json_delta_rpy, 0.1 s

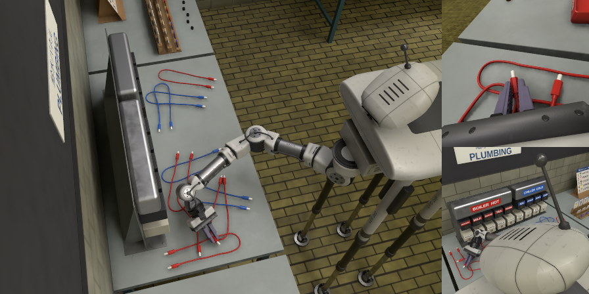R 751 51 26, -35 69 -64, 89 46 1, 12. Base. Camera 939 706 1640, -17 -55 -82, -97 25 3

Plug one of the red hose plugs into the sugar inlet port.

{"arm": {"position": {"x": 1.7, "y": -2.0, "z": 7.6}, "rotation": {"roll": -0.1, "pitch": -0.2, "yaw": -4.0}, "grip": 0.00}}
